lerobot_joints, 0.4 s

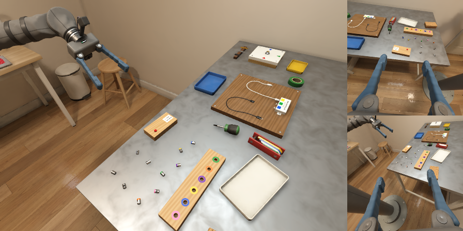R joints -10 43 31 142 -108 98 -56, 350 -223 1057, 36 80 -48, 90 -43 -3, 124. L joints -8 73 11 101 -82 73 -84, 501 414 985, 45 -68 -58, -86 -51 -6, 104. Camera 514 -181 1319, 23 68 -70, 93 -36 -5
{"right_j1.pos": -10.2, "right_j2.pos": 42.5, "right_j3.pos": 30.9, "right_j4.pos": 142.4, "right_j5.pos": -108.4, "right_j6.pos": 97.5, "right_j7.pos": -56.3, "right_grip.pos": 100, "left_j1.pos": -8.2, "left_j2.pos": 72.7, "left_j3.pos": 10.9, "left_j4.pos": 100.6, "left_j5.pos": -82.1, "left_j6.pos": 72.8, "left_j7.pos": -83.7, "left_grip.pos": 84}

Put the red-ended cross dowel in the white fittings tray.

{"right_j1.pos": -10.3, "right_j2.pos": 42.5, "right_j3.pos": 31.0, "right_j4.pos": 142.3, "right_j5.pos": -108.3, "right_j6.pos": 97.5, "right_j7.pos": -56.4, "right_grip.pos": 100, "left_j1.pos": 28.7, "left_j2.pos": 65.0, "left_j3.pos": -22.4, "left_j4.pos": 90.6, "left_j5.pos": -96.1, "left_j6.pos": 86.8, "left_j7.pos": -94.4, "left_grip.pos": 84}
